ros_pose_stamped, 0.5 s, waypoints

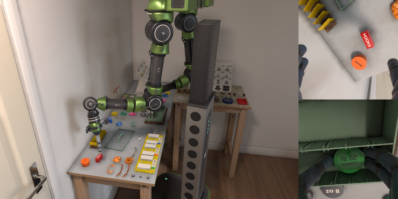R 281 -115 26, -1 1 -100, -27 96 1, 49, tips 0 -34 145, 12 33 147, -12 33 147. L 370 467 143, 30 -16 -94, -82 45 -34, 126, tips 0 75 145, 12 -74 147, -12 -74 147. Base. Camera -384 1289 893, 40 -81 -42, -90 -44 -1
right_pose: {position: {x: 0.2809, y: -0.1148, z: 0.0257}, orientation: {x: 0.135, y: -0.991, z: -0.004, w: 0.003}}
right_gripper: {position: 0.0494}
right_thumb: {thumb_x: 0.0000, thumb_y: -0.0337, thumb_z: 0.1454}
right_index: {index_x: 0.0115, index_y: 0.0327, index_z: 0.1467}
right_middle: {middle_x: -0.0115, middle_y: 0.0329, middle_z: 0.1466}
left_pose: {position: {x: 0.3702, y: 0.4672, z: 0.1432}, orientation: {x: -0.502, y: 0.847, z: -0.149, w: 0.089}}
left_gripper: {position: 0.1261}
left_thumb: {thumb_x: 0.0000, thumb_y: 0.0752, thumb_z: 0.1454}
left_index: {index_x: 0.0115, index_y: -0.0741, index_z: 0.1465}
left_middle: {middle_x: -0.0115, middle_y: -0.0741, middle_z: 0.1465}
base: {forward: 0.0000, left: 0.0000, turn_left: 0.000}

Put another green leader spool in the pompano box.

right_pose: {position: {x: 0.2809, y: -0.1140, z: 0.0610}, orientation: {x: 0.135, y: -0.991, z: -0.004, w: 0.003}}
right_gripper: {position: 0.0502}
right_thumb: {thumb_x: 0.0000, thumb_y: -0.0336, thumb_z: 0.1455}
right_index: {index_x: 0.0115, index_y: 0.0330, index_z: 0.1468}
right_middle: {middle_x: -0.0115, middle_y: 0.0333, middle_z: 0.1466}
left_pose: {position: {x: 0.3703, y: 0.4671, z: 0.1432}, orientation: {x: -0.502, y: 0.847, z: -0.149, w: 0.089}}
base: {forward: 0.0001, left: 0.0000, turn_left: 0.000}
